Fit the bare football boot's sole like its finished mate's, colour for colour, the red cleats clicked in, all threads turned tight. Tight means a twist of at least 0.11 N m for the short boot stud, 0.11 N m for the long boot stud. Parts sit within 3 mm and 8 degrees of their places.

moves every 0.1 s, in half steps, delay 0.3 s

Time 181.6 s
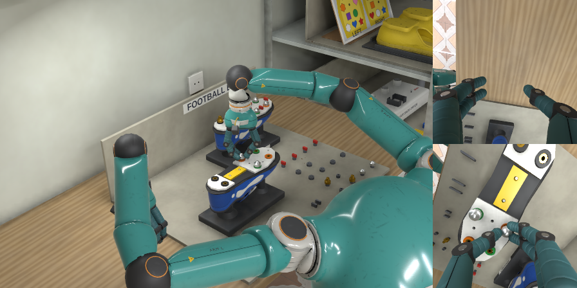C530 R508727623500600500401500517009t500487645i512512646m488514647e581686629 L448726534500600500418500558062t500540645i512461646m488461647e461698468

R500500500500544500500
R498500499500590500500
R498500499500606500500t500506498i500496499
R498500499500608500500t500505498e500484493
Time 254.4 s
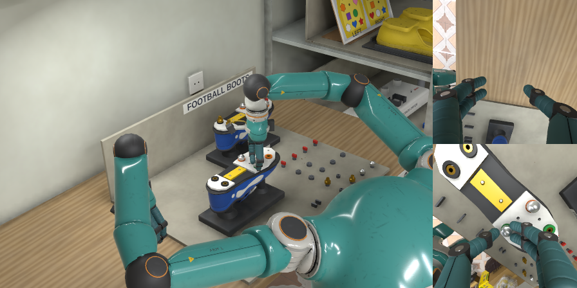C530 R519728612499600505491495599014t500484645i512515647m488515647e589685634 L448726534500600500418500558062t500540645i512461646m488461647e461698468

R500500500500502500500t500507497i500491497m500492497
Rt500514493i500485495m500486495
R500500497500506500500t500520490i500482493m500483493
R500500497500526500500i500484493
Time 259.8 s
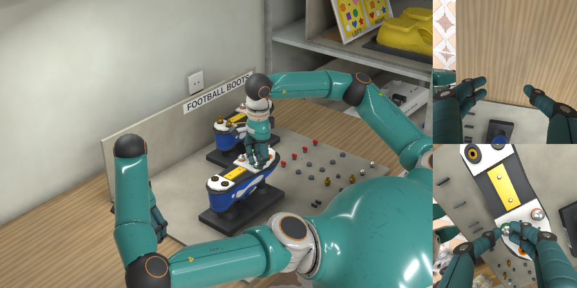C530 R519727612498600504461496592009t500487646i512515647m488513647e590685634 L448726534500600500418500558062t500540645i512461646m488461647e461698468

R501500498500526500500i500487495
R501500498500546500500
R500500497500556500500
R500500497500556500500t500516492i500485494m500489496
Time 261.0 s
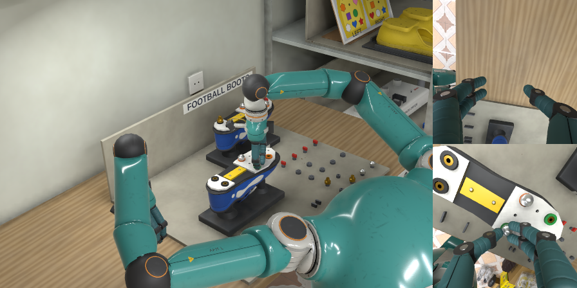C530 R519728612500600504516496599006t500489645i512514647m488511646e589683633 L448726534500600500418500558062t500540645i512461646m488461647e461698468

R502498497498536499500
R502498497498518499500
R504500498500506500500i500482492m500490496
hold
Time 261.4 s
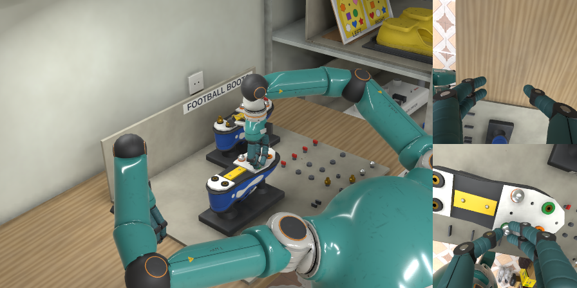C530 R519727612502600504544496590006t500489645i512514647m488510646e589681632 L448726534501600500418500558062t500540645i512461646m488461647e461698468

R504500498
hold
hold
R502500497500532500500
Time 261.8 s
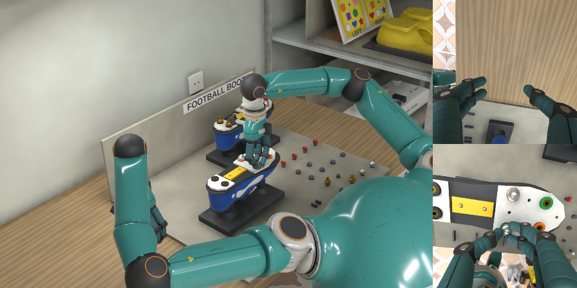C530 R519727612502600504551496586005t500489645i512514647m488508645e589680631 L448726534501600500418500558062t500540645i512461646m488461647e461698468

R502500497500560500500
R502500497500554500500
R502504497498536499500t500513494i500482492m500495498
R504506495500518497500t500508496m500497498
R505506496
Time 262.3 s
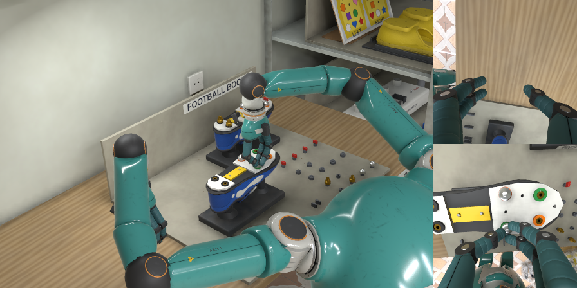C530 R518726612502600503575496566000t500495642i512514647m488503643e588679631 L448726534500600500418500558062t500540645i512461646m488461647e461698468

hold
R505506496498500499500
hold
hold
R504506495498498499500t500505498i500490496m500498499
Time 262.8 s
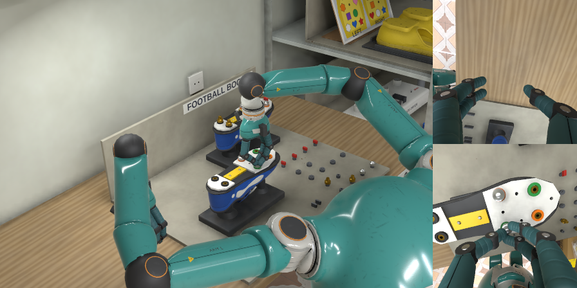C530 R518726612503600503580496560000t500494642i512513647m488503643e588678630 L448726534501600500418500558062t500540645i512461646m488461647e461698468

R505506496498494499500t500501500i500499500m500500501
R504506498498488499500t500498500i500502500m500502500
R503506500498484499500t500497500i500503500m500503500
R500506503498486499500t500496500i500504500m500504500
R499506504498488499500t500490501i500508500m500510501
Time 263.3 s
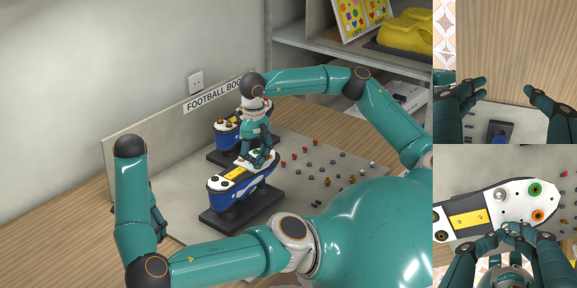C530 R518726612503600503577496563000t500493643i512514647m488504643e588679630 L448726534500600500418500558062t500540645i512461646m488461647e461698468

Rt500485502i500510500m500513502
Rt500484503i500506500m500515504
Rt500493502i500501500m500510503
Rt500499501
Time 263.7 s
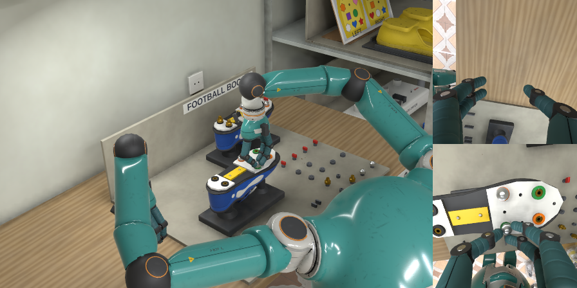C530 R518727612503600503572496569016t500483644i512521647m488512644e588680631 L448726534500600500418500558062t500540645i512461646m488461647e461698468

R500498500t500504500i500496500m500498500
R500496500t500502500i500498500m500498500
R500490500t500509497i500493498m500492498
R500484500t500503499i500498499m500498499
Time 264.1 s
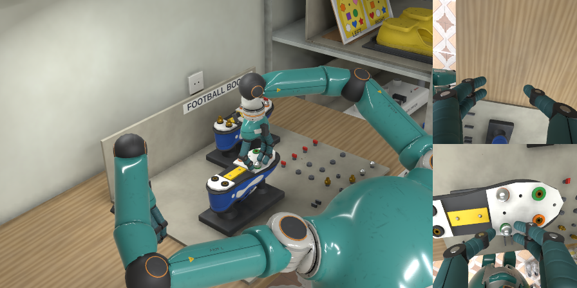C530 R518727612503600503572496569028t500477645i512523646m488521646e588680631 L448726534500600500418500558062t500540645i512461646m488461647e461698468

R497478500t500510497i500492498m500493498
R492480507t500500501i500499500m500500501
R483484515t500507498i500494499m500494499
R471490528498500503500t500494503i500503502m500504502
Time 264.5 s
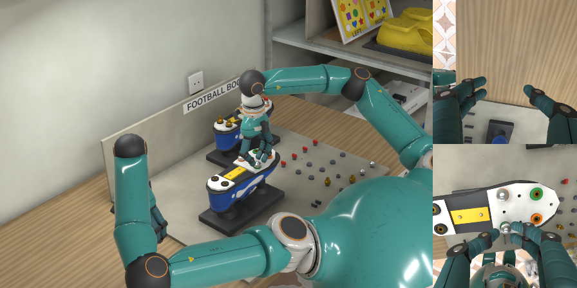C530 R518725612503600503572496569017t500483644i512518645m488516645e588679630 L448726534500600500418500558062t500540645i512461646m488461647e461698468

R462494536496500505500t500495502
R462500536t500494502m500505501
R469506531499500502500
R480510520499500502500i500501500
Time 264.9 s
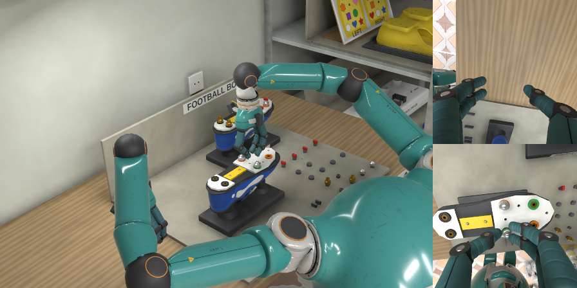C530 R512721618501600501572498569016t500483645i512516646m488516646e584679628 L448726534500600500418500558062t500540645i512461646m488461647e461698468

R490510510
R495506504
hold
hold
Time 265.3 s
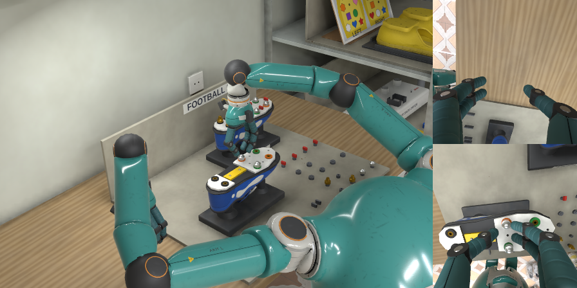C530 R507723622500600500572500569020t500481645i512518647m488518646e580681626 L448726534500600500418500558062t500540645i512461646m488461647e461698468

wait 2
R500500500500498500500
R500500500500494500500
R500500500500488500500
R502500501500476500500
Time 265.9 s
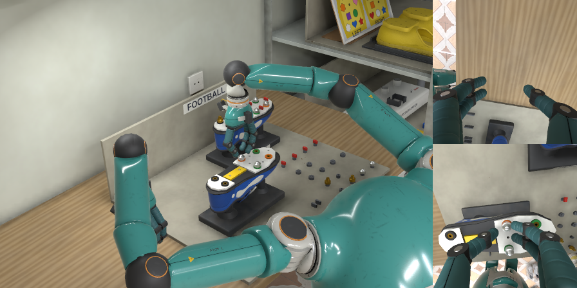C530 R507723623500600500572500570020t500481645i512518647m488518646e580682626 L448726534500600500418500558062t500540645i512461646m488461647e461698468

R502506501500444500500
R503510502501412498500
R503512502504396498500e501506506
R502512501503394500500
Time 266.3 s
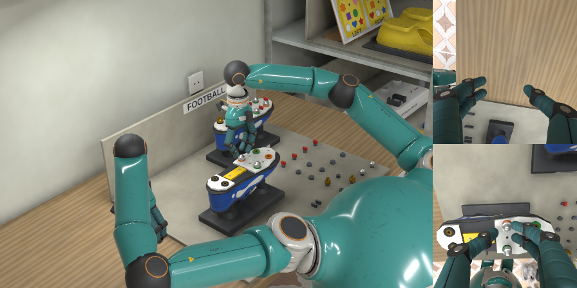C530 R507723623500600500560500580020t500481645i512518647m488518646e580683626 L448726534500600500418500558062t500540645i512461646m488461647e461698468

R503512500503394500500
R502512501503400500500
R500508500502428501500
R501504498502460501500
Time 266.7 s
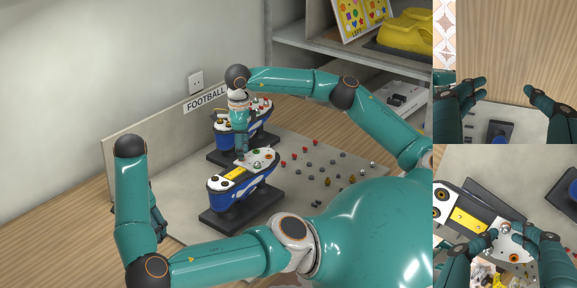C530 R508725623500600502498498600021t500481645i512518647m488518646e581684628 L448726534500600500418500558062t500540645i512461646m488461647e461698468

R501500498500484500500
hold
hold
R501500498t500504500i500495500m500496500
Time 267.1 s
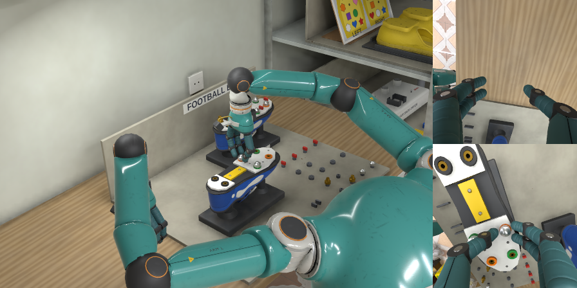C530 R508727623498600504447495584021t500481645i512518647m488518646e582686630 L448726534500600500418500558062t500540645i512461646m488461647e461698468

R502500497500502500500t500505500
Rt500505500i500495500m500495500
Rt500505500i500499500m500495500
R500500500500502500500t500505500m500500501
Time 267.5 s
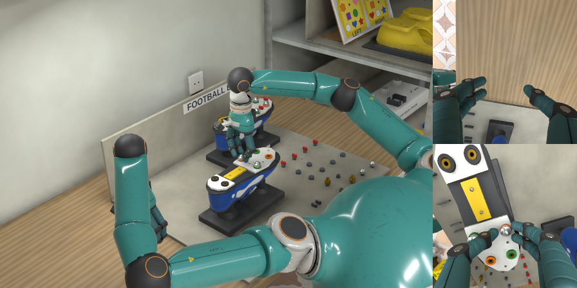C530 R508727623498600504445496584017t500483646i512516647m488517646e582686630 L448726534500600500418500558062t500540645i512461646m488461647e461698468

Rt500503499i500496499m500497499
R501500498500502500500t500510495i500489496m500491496
Rt500517491i500483493m500484493
Rt500519489i500482492m500483492
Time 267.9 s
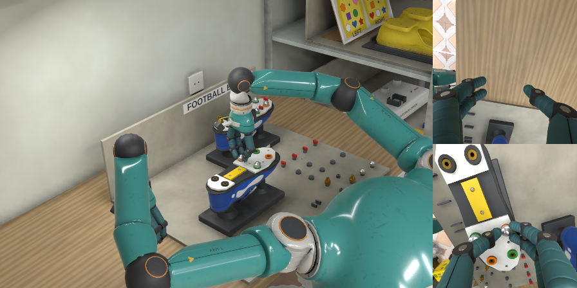C530 R508727623498600504446496584011t500487646i512515647m488515647e582686630 L448726534500600500418500558062t500540645i512461646m488461647e461698468

R502500501500506500500t500519490
R500500500500526500500i500483493m500486494
R500504500500546500500t500512495m500485494
R502504501500556500500m500483493
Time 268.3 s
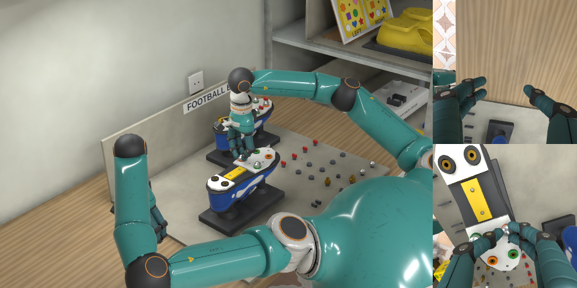C530 R508727622498600504447496585006t500489644i512513646m488512646e582686630 L448726534500600500418500558062t500540645i512461646m488461647e461698468

R503504500501556498500t500507497i500486494m500485493
R504506501501548498500t500503499i500490495m500488495
R504506501500534497500t500499501i500493497m500491496
R506506502498520499500t500496503i500498499m500494498
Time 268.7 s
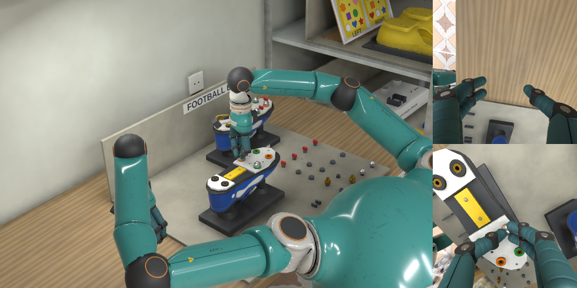C530 R508727622498600504478495597000t500494642i512511647m488513646e581685629 L448726534501600500418500558062t500540645i512461646m488461647e461698468

R507506500
hold
Rt500499501i500499499
hold
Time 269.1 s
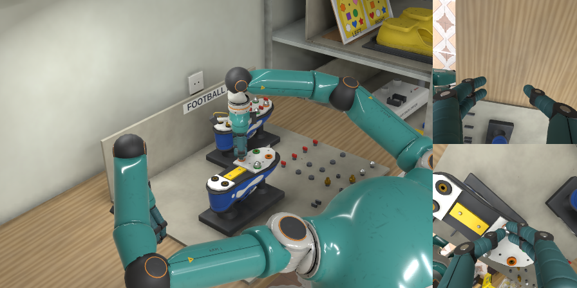C530 R507727622499600504498496600002t500492643i512509646m488513646e581685628 L448726534501600500418500558062t500540645i512461646m488461647e461698468

hold
R507506500500498497500m500497499
R507506500500496497500i500500501m500499500
R507506500500488497500t500498500i500502500m500502500
R509506502500476497500t500497500i500503500m500503500
R509506504501444498500t500495500i500504500m500504500
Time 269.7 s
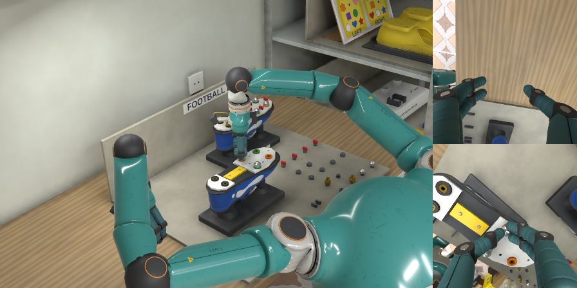C530 R507726622499600504497496600003t500491644i512510646m488513646e581685628 L448726534501600500418500558062t500540645i512461646m488461647e461698468

R508506506501410498500t500493500i500507500m500506500e512506511
R505506506500394497500t500493501i500508501m500506500
R502504504500392497500i500508501m500501500
R500502503498392499500t500497501
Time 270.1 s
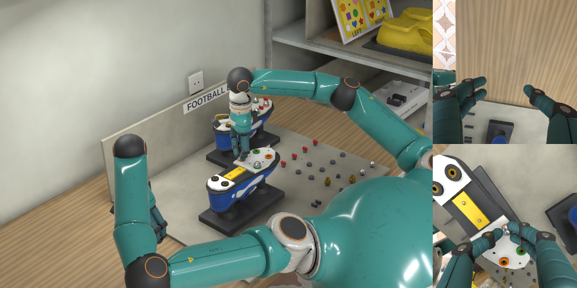C530 R508727622497600504457495590012t500486644i512513646m488517646e582686630 L448726534500600500418500558062t500540645i512461646m488461647e461698468

R500500503500398500500i500501500
R500500503500428500500i500499500
R500500500500462500500i500498500
R500500500500484500500
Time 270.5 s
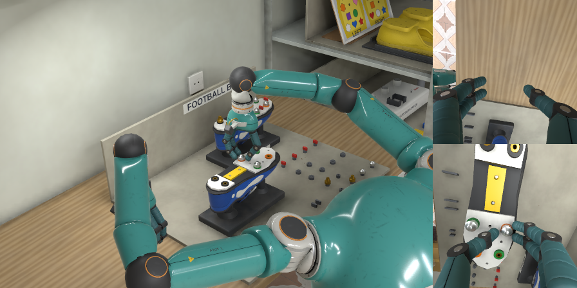C530 R509727623496600501406496533022t500481645i512521647m488519646e583689632 L448726534500600500418500558062t500540645i512461646m488461647e461698468

hold
hold
hold
Rt500504500i500495500m500496500
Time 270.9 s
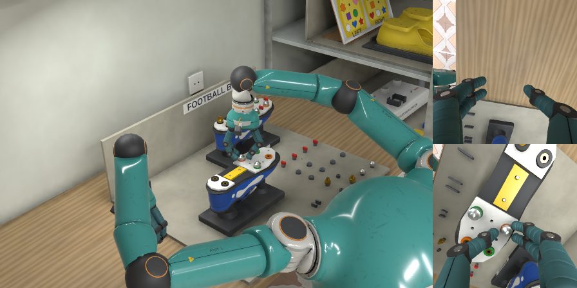C530 R509727623496600501401496515021t500481645i512519647m488518646e583689632 L448726534500600500418500558062t500540645i512461646m488461647e461698468

hold
Rt500504500i500495500m500495500
R498502499500502500500t500504500i500499500m500495500
Rt500504500m500495500
R500500500t500499500i500498499m500499500
R500500500500502500500t500507497i500492497m500494497
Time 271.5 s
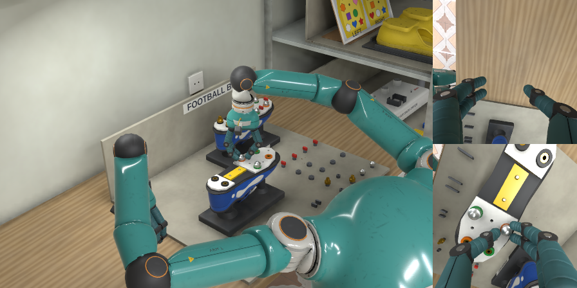C530 R509727623496600501401495516013t500485645i512515647m488514647e583689632 L448726534500600500418500558062t500540645i512461646m488461647e461698468

Rt500515493i500486495m500488495
Rt500520490i500483493m500484493
R502500501500506500500t500514494i500489496m500490496
R502500501500526500500t500512494i500490496
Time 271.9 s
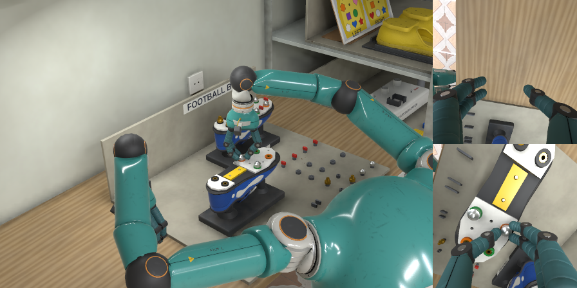C530 R508727623496600501402495517011t500486645i512514647m488513647e583689632 L448726534500600500418500558062t500540645i512461646m488461647e461698468

R500500500500546500500
R502500501500556500500t500513494i500489496
R503500500500556500500t500515493i500487495m500489496
R502502501500546500500t500517492i500486494m500488495
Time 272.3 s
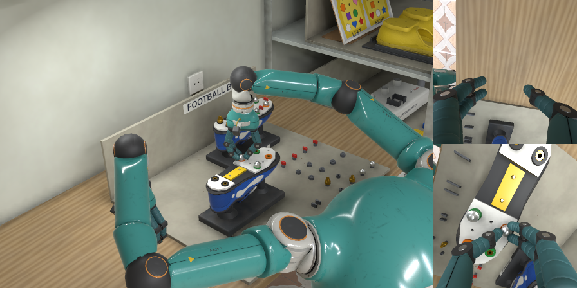C530 R509727623496600501405495530007t500488644i512513646m488511646e583689632 L448726534500600500418500558062t500540645i512461646m488461647e461698468

R502506501500532500500t500510496i500489495m500491496
R502506501501518498500t500507497i500490496m500491496
Rm500490496
hold
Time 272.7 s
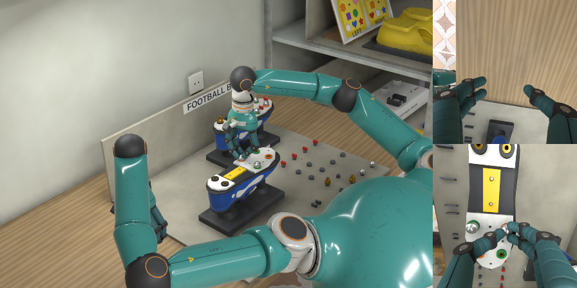C530 R509727623496600503420495560002t500492643i512512646m488511646e583688631 L448726534500600500418500558062t500540645i512461646m488461647e461698468

Rt500507497i500489495m500488495
Rt500509496i500487494m500486494
hold
Rt500508497i500490496m500489496
R502506504498498499500t500503499i500497499m500496499
R502506504498494499500t500499500i500501500m500501500
R502506504500486500500t500498500i500502500m500502500
